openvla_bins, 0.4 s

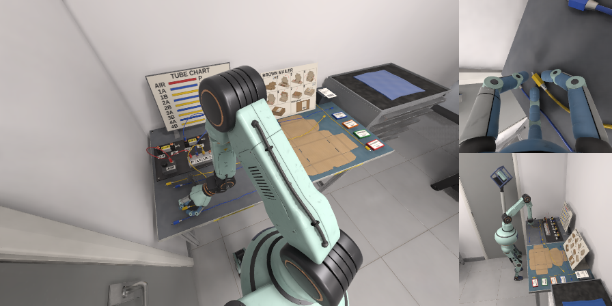R -195 241 683, -70 59 40, 64 27 72, 26, tips 0 -21 147, 19 9 146, -19 9 146. Base. Head -20 53. Camera 709, 0 -60 -80

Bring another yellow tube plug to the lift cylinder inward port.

129 128 128 128 128 128 8 128 150 116 103 113 109 153 113 109 128 128 128 128 128
